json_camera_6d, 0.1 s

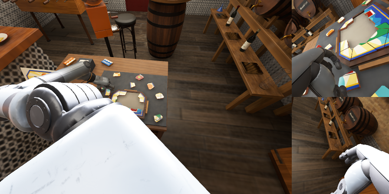R 532 0 199, 0 54 84, 73 -57 37, 96, tips 17 -13 122, 29 106 123, 6 107 125, -18 107 121. L -284 -51 808, 2 53 85, -97 20 -10, 24, tips 17 -18 108, 26 -74 109, 6 -44 75, -13 -40 66. Base. Head 47 57. Camera 1514, 0 -54 -84
{"right": {"position": [0.532, 0.000, 0.199], "rotation": [-0.680, -0.618, 0.395, 0.734, -0.572, 0.366], "gripper": 0.096, "thumb": [0.017, -0.013, 0.122], "index": [0.029, 0.106, 0.123], "middle": [0.006, 0.107, 0.125], "ring": [-0.018, 0.107, 0.121]}, "left": {"position": [-0.284, -0.051, 0.808], "rotation": [0.223, 0.826, -0.518, -0.975, 0.201, -0.099], "gripper": 0.024, "thumb": [0.017, -0.018, 0.108], "index": [0.026, -0.074, 0.109], "middle": [0.006, -0.044, 0.075], "ring": [-0.013, -0.040, 0.066]}, "base": [0.000, 0.000, 0.000], "head": [0.824, 1.002]}

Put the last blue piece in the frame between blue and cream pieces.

{"right": {"position": [0.532, 0.000, 0.199], "rotation": [-0.680, -0.618, 0.395, 0.734, -0.572, 0.366], "gripper": 0.096, "thumb": [0.017, -0.013, 0.122], "index": [0.029, 0.106, 0.124], "middle": [0.006, 0.107, 0.125], "ring": [-0.018, 0.107, 0.121]}, "left": {"position": [-0.285, -0.051, 0.808], "rotation": [0.242, 0.821, -0.517, -0.970, 0.217, -0.110], "gripper": 0.024, "thumb": [0.017, -0.018, 0.108], "index": [0.026, -0.074, 0.109], "middle": [0.006, -0.044, 0.074], "ring": [-0.013, -0.040, 0.067]}, "base": [0.000, 0.000, 0.000], "head": [0.823, 1.002]}
